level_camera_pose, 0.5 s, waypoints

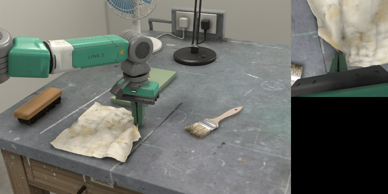R -47 549 882, -1 100 0, -93 -1 36, 2. Base. Camera 563, -2 47 88, 100 5 0
R488637470499600500407499536002 B500500500

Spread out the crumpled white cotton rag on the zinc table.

R491629473500600500401500515000
